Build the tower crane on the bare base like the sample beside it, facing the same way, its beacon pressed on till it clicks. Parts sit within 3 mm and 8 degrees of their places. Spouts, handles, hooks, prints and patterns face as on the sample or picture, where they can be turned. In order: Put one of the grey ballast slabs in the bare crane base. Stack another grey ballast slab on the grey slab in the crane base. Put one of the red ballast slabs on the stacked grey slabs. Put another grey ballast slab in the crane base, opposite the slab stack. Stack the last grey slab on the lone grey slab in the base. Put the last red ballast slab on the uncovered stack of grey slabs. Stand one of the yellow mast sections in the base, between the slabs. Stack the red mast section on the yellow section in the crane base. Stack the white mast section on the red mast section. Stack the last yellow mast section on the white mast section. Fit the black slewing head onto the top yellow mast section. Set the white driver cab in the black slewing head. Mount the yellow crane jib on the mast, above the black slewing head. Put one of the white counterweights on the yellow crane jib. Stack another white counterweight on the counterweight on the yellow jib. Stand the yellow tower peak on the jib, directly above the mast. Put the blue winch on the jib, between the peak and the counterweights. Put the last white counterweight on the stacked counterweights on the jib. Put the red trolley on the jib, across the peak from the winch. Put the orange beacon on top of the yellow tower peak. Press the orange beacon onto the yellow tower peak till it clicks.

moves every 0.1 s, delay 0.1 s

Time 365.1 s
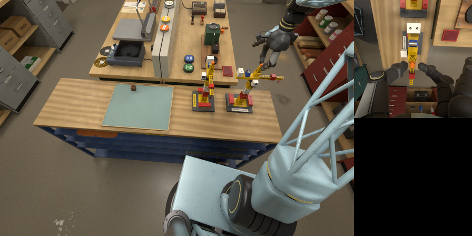C561 R607634401500600501507499600021t500477676i530624657m500521678r470624657e575514300

Rt500505500m500496500
Rt500505500m500496500
Rt500505500m500496500
Rt500505500m500495500
Rt500503499i500499500m500496499r500499501
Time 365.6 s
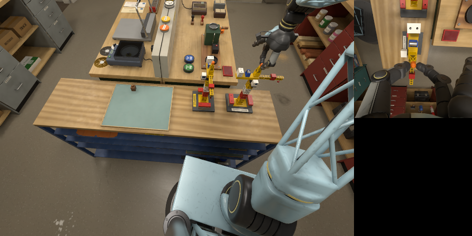C561 R607634401500600501507499600012t500482676i530624657m500517678r470624657e575514300

Rt500506497i500495504m500489496r500494505
Rt500510495i500493506m500483492r500493506
Rt500511495i500492506m500483492r500492506
Rt500512495i500492506m500482492r500492506
R500499500i500492506m500483493r500492506
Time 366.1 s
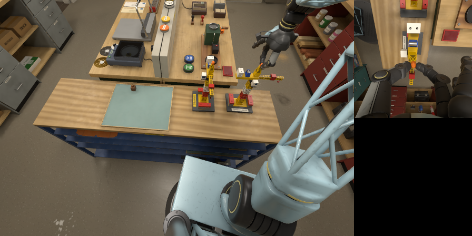C561 R607634401500600501507499600008t500484676i530615664m500515677r470616664e575514300

R500498500i500492505r500492505
R500497500i500492505r500492505
R500496500i500492505r500492505
Ri500492505r500492505
Ri500492505r500492505
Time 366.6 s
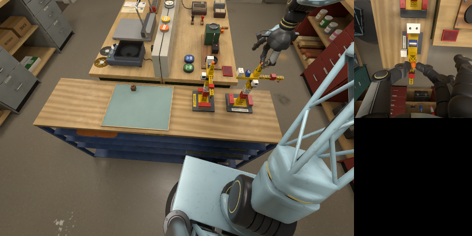C561 R607633401500600501507499600008t500484676i530605671m500515677r470605671e575514300

Ri500492504r500492504
hold
hold
R500501499i500497501r500497501
R500503499
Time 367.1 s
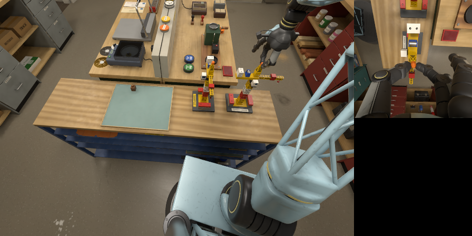C561 R607633401500600501507499600008t500484676i530596676m500515677r470596676e575514300

R500503500
R500503500
hold
hold
R500500500
hold
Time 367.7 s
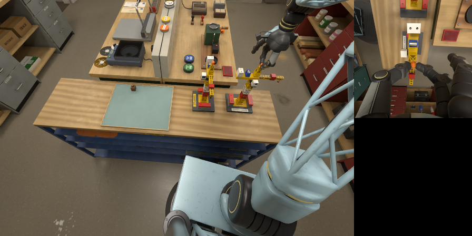C561 R607634401500600501507499600009t500484676i530594676m500516678r470594676e575514300

Rt500509497m500487495
Rt500503499m500495499
Rt500499500m500501500
hold
Rt500499500
Rt500499500m500501500
Rt500497500m500503500
Rt500491500i500510495m500507500r500510495
Rt500488500i500517491m500510500r500520489
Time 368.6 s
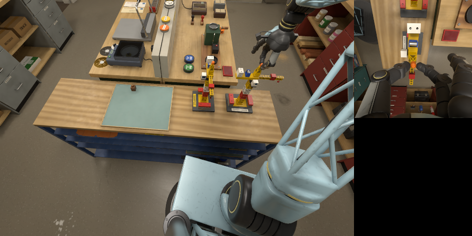C561 R607634401500600501507499600015t500481676i530595676m500519678r470594676e575514300

Rt500489500i500517491m500510500r500520489
Ri500516490m500506500r500519488
Ri500514489r500512490
R500499500i500511491r500508493
R500494500i500508494r500505496
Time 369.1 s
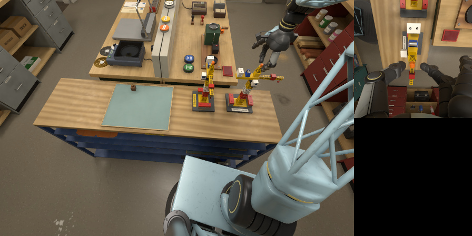C561 R607634401500600501507499600037t500469676i530620660m500529678r470619662e575514300

R499487500r500503497
R496480500r500505496
R490475500
R477470501
R466467502t500498500m500502500
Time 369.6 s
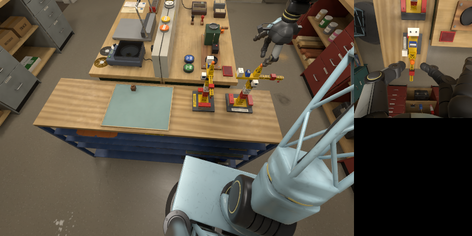C561 R602622401500600502507498600037t500469676i530624657m500529678r470624657e572512296

R464470503t500495500m500505500
R469477503t500494500m500506500
R479486502m500505500
R487493501
R494498501
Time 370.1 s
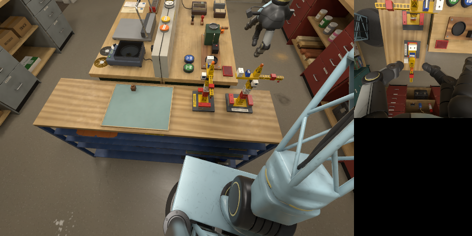C561 R588612402500600501507499600048t500464676i530624657m500535678r470624657e567509292

hold
hold
hold
hold
hold
